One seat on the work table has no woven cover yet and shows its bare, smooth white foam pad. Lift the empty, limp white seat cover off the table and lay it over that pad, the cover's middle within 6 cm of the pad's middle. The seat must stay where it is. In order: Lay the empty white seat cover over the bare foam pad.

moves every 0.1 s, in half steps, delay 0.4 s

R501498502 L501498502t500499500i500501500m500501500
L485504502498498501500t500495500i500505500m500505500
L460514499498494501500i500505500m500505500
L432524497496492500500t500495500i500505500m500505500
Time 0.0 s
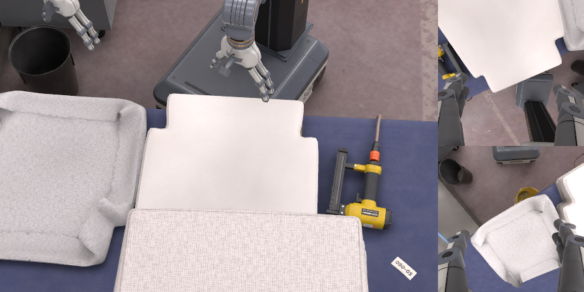C560 R393852538500600501583500444126t500425646i512574647m488574647e403797559 L498846495501600500417501556126t500575645i512426647m488426647e502794518

R499496503 L415532496496490500500t500498501i500502501m500502501
L409538497494488501500t500492503i500506502m500506502
L406540496495486503500t500499500i500502500m500502500
L405540495495484503500t500494501i500505501m500505501
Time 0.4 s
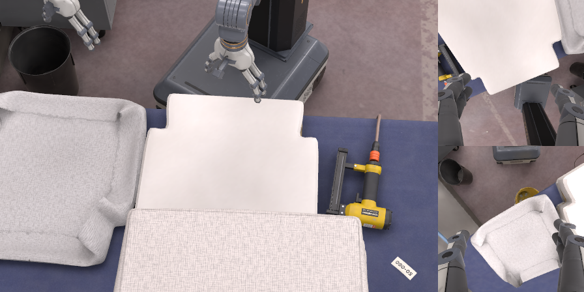C560 R393852538500600501583500444126t500425646i512574647m488574647e403797559 L492849494500600499416501553122t500570646i512431647m488431647e499796518

L405540495492484502500t500490501i500508501m500508501
L406542496492484502500t500501499i500499499m500499499
L408544495492484502500t500506498i500495498m500495498
L408544495492484502500
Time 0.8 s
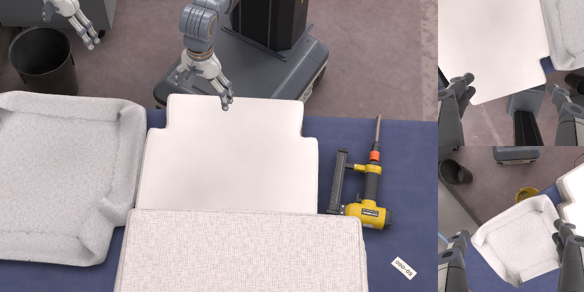C560 R393852538500600501583500444126t500425646i512574647m488574647e402797559 L472857493500600495411502546113t500566647i512435648m488435648e484802519

L409546497493484504500
L411548496493484504500
L412550495492484502500
L415554496492484502500
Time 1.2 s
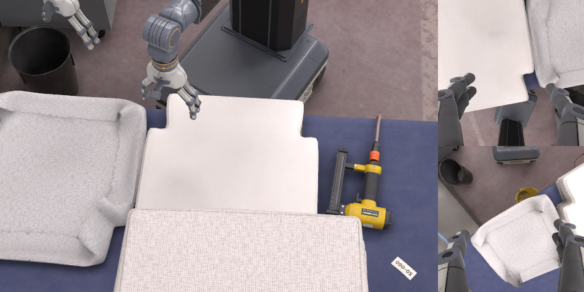C560 R393852538500600501583500444126t500425646i512574647m488574647e402797559 L453867491500599490406503534113t500566646i512435647m488435647e467810519

L419558498492484502500
L431560498495486503500
L442558498495488503500
L460554499495490503500
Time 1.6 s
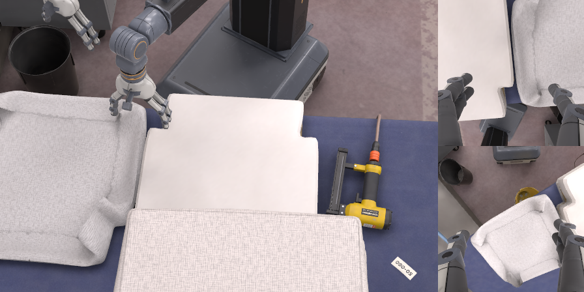C560 R393852538500600501583500444126t500425646i512574647m488574647e402797559 L433878490500599485403503523118t500568646i512433646m488433646e450819519

L477548500494490501500
L489532502
L497512502498498501500
hold
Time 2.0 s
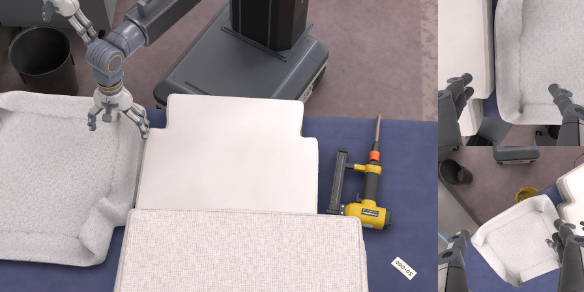C560 R393852538500600501583500444126t500425646i512574647m488574647e402797559 L418892488500598481401502512118t500568646i512433646m488433646e435833520

hold
hold
hold
hold
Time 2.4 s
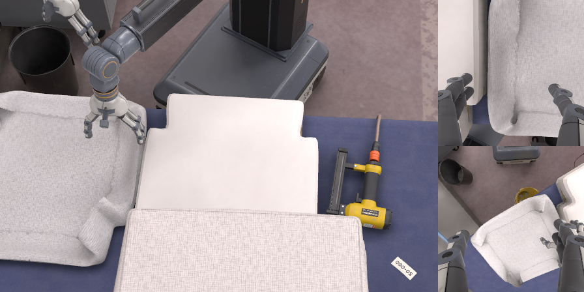C560 R393852538500600501583500444126t500425646i512574647m488574647e402797559 L417897488500598479400502509118t500568646i512433646m488433646e433837521

L503494501
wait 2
L501500502
L497520502
L494544501
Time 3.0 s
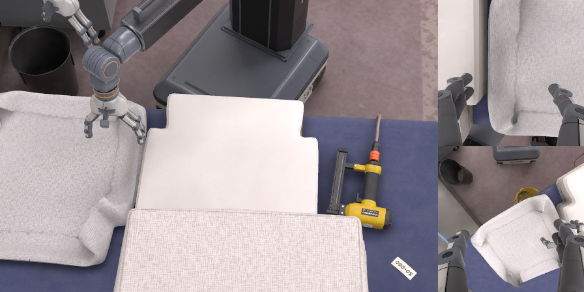C560 R393852538500600501583500444126t500425646i512574647m488574647e402797559 L417896488500598479400502509118t500568646i512433646m488433646e433837521

L494560501
L497564502
L498562504
L499556503
L501548502500498500500
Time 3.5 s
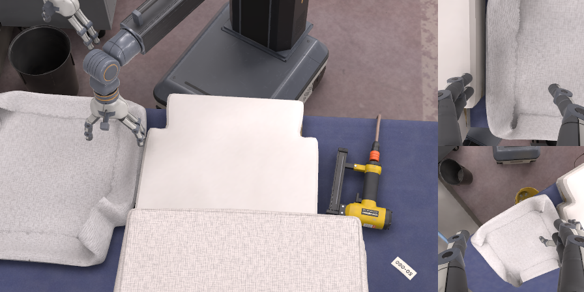C560 R393852538500600501583500444126t500425646i512574647m488574647e402797559 L416903488500598479400502510118t500568646i512433646m488433646e432844520

L501540502
L504534502
L503524501
L503516501
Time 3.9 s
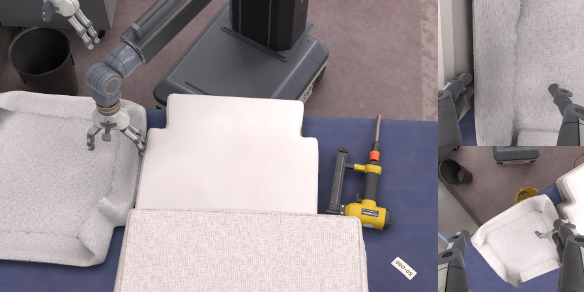C560 R393852538500600501583500444126t500425646i512574647m488574647e402797559 L415915488500598479400502510118t500568646i512433646m488433646e432853521

L503516501501500502500
Li500500501m500501501
L505516501
L505514501
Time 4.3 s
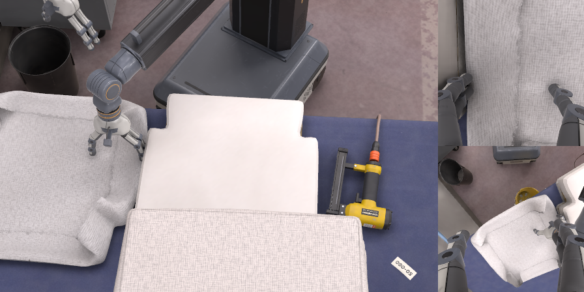C560 R393852538500600501583500444126t500425646i512574647m488574647e402797559 L415920489501598478400502509118t500568645i512433646m488433646e431858521

L504506500
L503498501m500501501
L503496501i500499499
hold
hold
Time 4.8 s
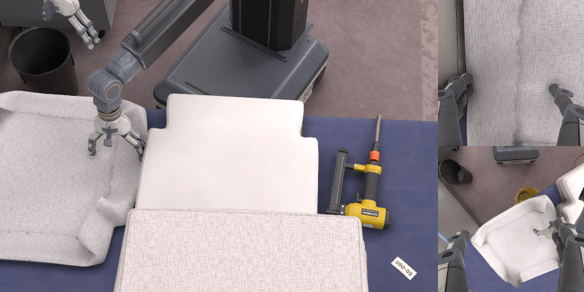C560 R393852538500600501583500444126t500425646i512574647m488574647e402797559 L415920489500598479400502509118t500569645i512434647m488433646e431858521

Lt500493501i500508501m500508501
Lt500480505i500516503m500516503
Lt500480505i500516503m500516503
Lt500480504i500516502m500516503
Lt500480503i500516501m500516502
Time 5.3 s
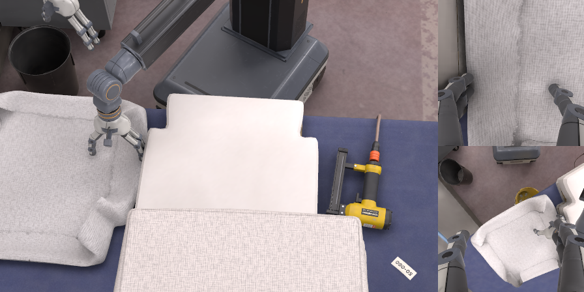C560 R393852538500600501583500444126t500425646i512574647m488574647e402797559 L415920489501598479400502509115t500567646i512436647m488434647e431857521

Lt500480502i500516500m500516501
Lt500480501i500516499m500516501
Lt500479500i500516498m500516500
Lt500478499i500515498m500516500
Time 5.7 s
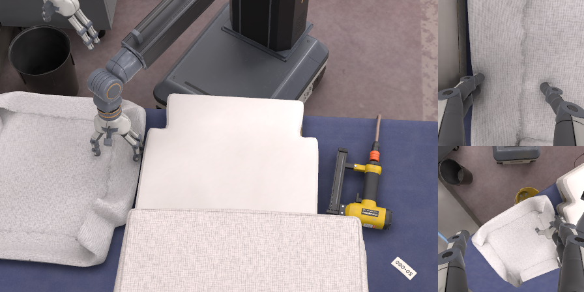C560 R393852538500600501583500444126t500425646i512574647m488574647e402797559 L415919489499598479400501509085t500553650i512455650m488445649e432856521

Lt500477497i500515496m500516499
Lt500475495i500515496m500516499
Lt500475493i500515495m500516498
Lt500476491i500513496m500515498
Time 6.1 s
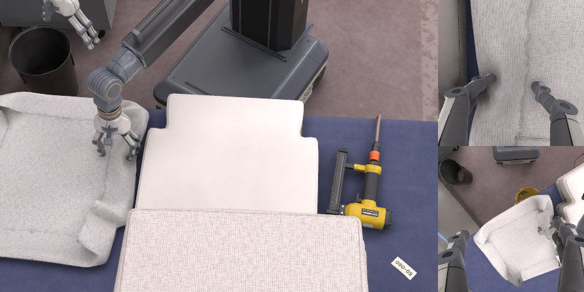C560 R393852538500600501583500444126t500425646i512574647m488574647e402797559 L415919488499598479400501509059t500540651i512472649m488455650e432856521

Lt500493498i500500501m500505498
L497502502t500497501i500500502
R501498502 L498500504i500501502
L499498503t500497501i500503501
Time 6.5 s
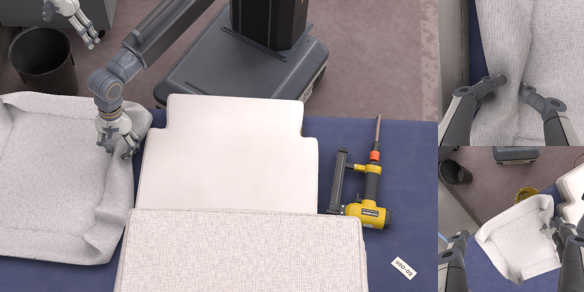C560 R393852538500600501583500445126t500425646i512574647m488574647e402797559 L416919488501598479400503509017t500511646i512488645m488466649e432856520

Lt500495500i500505500m500501499
Li500506500
L499498503i500507499
Lt500495498i500505498m500502500
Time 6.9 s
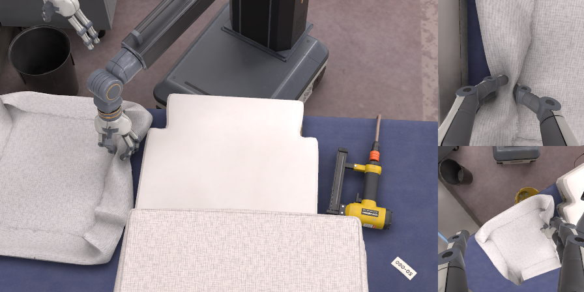C560 R393852538500600501583500444126t500425646i512574647m488574647e402797559 L416919488500598479400502509010t500505646i512488647m488468647e432857521

Lt500486493i500511495m500509499
Lt500479488i500517492m500516497
Lt500477486i500520491m500517496
hold
Li500521491m500510497
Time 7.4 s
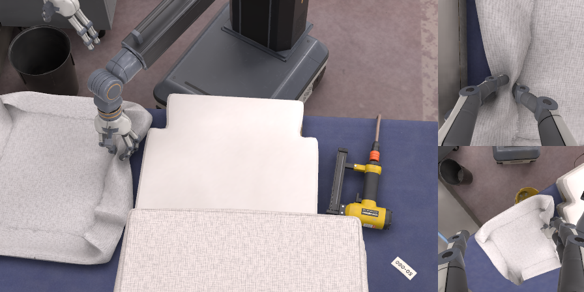C560 R393852538500600501583500444126t500425646i512574647m488574647e403797559 L415919488500598479400502509008t500504647i512489648m488469646e432857521

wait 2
L501496502
L501494502
hold
L501486502
L501472502503500501500
L503454501
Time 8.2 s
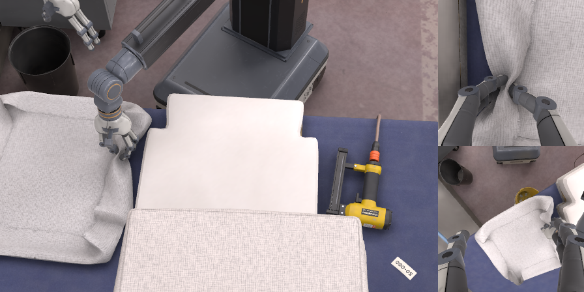C560 R393852538500600501583500444126t500425646i512574647m488574647e403797559 L415919488500598479400502509001t500501645i512488648m488478645e432856521

L504438500505500501500
L506420499505500501500
L512404500507500500500
L516398500507500500500i500522490
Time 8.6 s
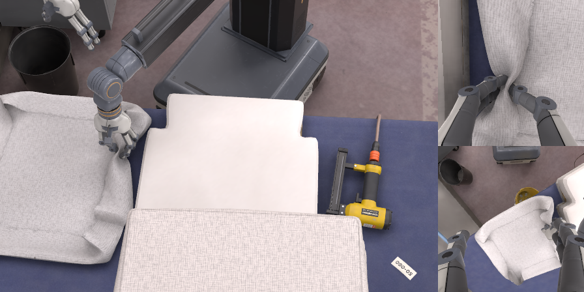C560 R393852538500600501583500444126t500425646i512574647m488574647e403797559 L415917489500598480400502509001t500501645i512488648m488478645e432854520

L521400499
L521412499504500500500
L521424499504500500500
L515446498504500500500
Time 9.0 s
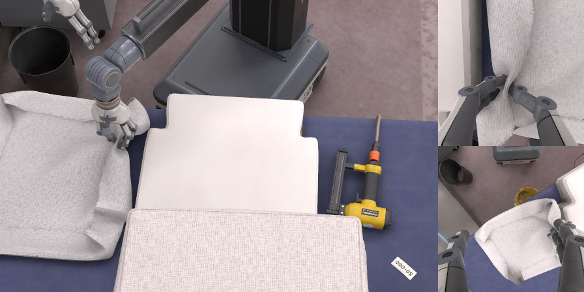C560 R393852538500600501583500444126t500425646i512574647m488574647e403797559 L417901488499599483400501509000t500501645i512488648m488478645e433841518

L507472500
hold
hold
hold
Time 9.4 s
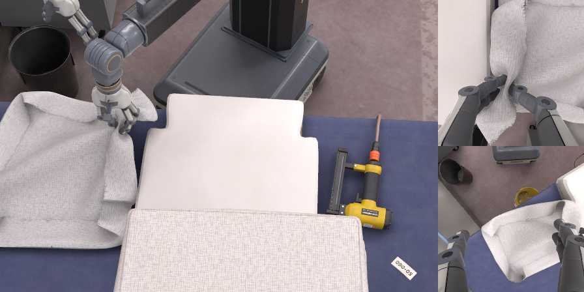C560 R393852538500600501583500444126t500425646i512574647m488574647e403797559 L421883488499599487400500509000t500501645i512488648m488479645e437825516

hold
hold
hold
hold
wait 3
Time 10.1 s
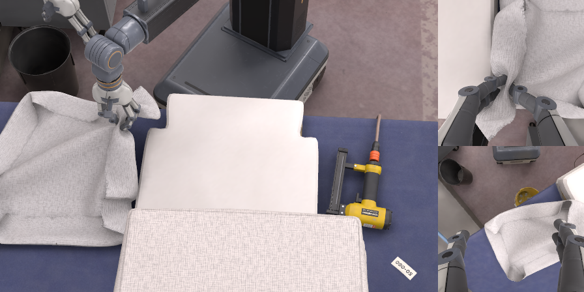C560 R393852538500600501583500444126t500425646i512574647m488574647e403797559 L422880488499599488400500509000t500501645i512488648m488479645e437822515

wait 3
L528488497
L559478490503500501500
L588474483
L604478479503500501500
L610486477504500500500
L612492476
L610498477503500498500
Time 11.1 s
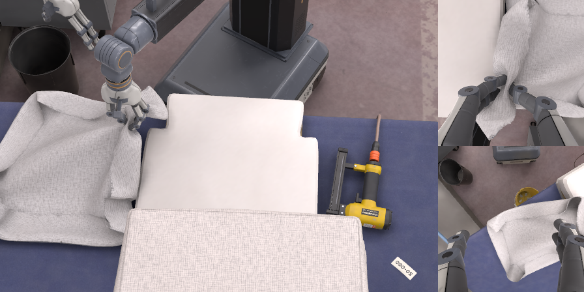C560 R393852538500600501583500444126t500425646i512574647m488574647e403797559 L429878486499599489400500509000t500501645i512488648m488479645e442821514

L610500477505500497500
L609502475506500499500
L611504474504500500500
L611508474504500500500
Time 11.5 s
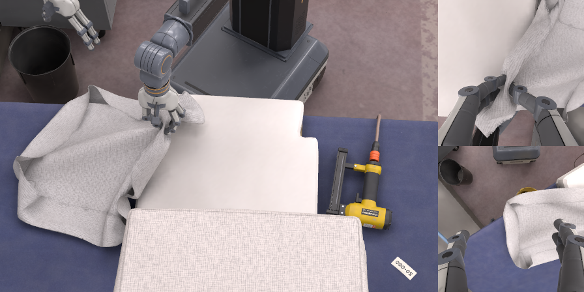C560 R393852538500600501583500444126t500425646i512574647m488574647e403797559 L455876481499600492400500509000t500501645i512488648m488479645e467819508

L610510473503500498500
L609512471503500498500
L608514474503500498500
L608516474
